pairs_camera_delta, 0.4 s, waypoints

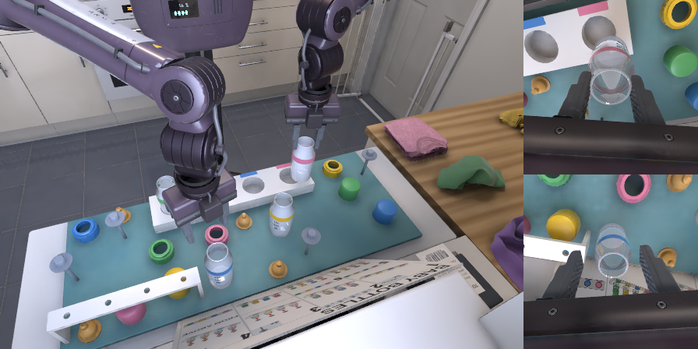R -103 98 584, -3 67 74, 81 -41 41, 60. L 104 -74 738, -3 68 73, 100 -2 6, 40. Base. Camera 670, 3 -68 -73

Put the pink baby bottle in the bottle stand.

R: position x=+19 y=+27 z=-9 rotation rx=-0.3 ry=+0.1 rz=-0.1 | L: position x=-21 y=-8 z=+20 rotation rx=+0.4 ry=-0.1 rz=+0.2 grip=-10 | base forward=+0 left=+0 turn_left=+0.0
